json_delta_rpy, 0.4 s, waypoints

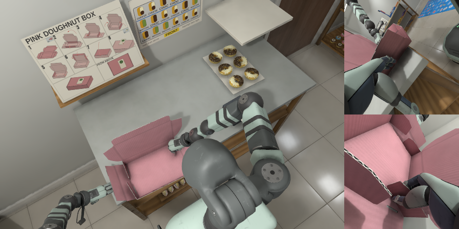R 460 -89 817, 18 0 -98, 36 93 7, 0, tips 13 33 105, 22 43 106, 3 42 105, -10 40 101. L 439 306 818, 10 -16 -98, 4 99 -16, 81, tips 13 32 89, 18 -110 90, 3 -111 91, -10 -111 88. Base. Camera 28 95 1987, 46 -21 -86, -51 -86 -7

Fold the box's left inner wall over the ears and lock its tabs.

{"right": {"position": {"x": -1.4, "y": -0.5, "z": -7.3}, "rotation": {"roll": -0.2, "pitch": 0.5, "yaw": 0.3}, "thumb": {"thumb_x": -2.4, "thumb_y": 19.0, "thumb_z": -8.1}, "index": {"index_x": -6.1, "index_y": -14.6, "index_z": -7.2}, "middle": {"middle_x": 0.5, "middle_y": -2.6, "middle_z": -1.6}, "ring": {"ring_x": 0.1, "ring_y": -1.9, "ring_z": -1.1}}, "left": {"position": {"x": 7.1, "y": -3.5, "z": 0.3}, "rotation": {"roll": -0.1, "pitch": 1.1, "yaw": -1.5}, "thumb": {"thumb_x": 0.0, "thumb_y": -7.7, "thumb_z": 6.2}, "index": {"index_x": 0.0, "index_y": 7.7, "index_z": 6.2}, "middle": {"middle_x": 0.4, "middle_y": 7.7, "middle_z": 6.2}, "ring": {"ring_x": 0.0, "ring_y": 7.7, "ring_z": 6.2}}, "base": {"forward": -0.1, "left": 0.1, "turn_left": 0.1}}
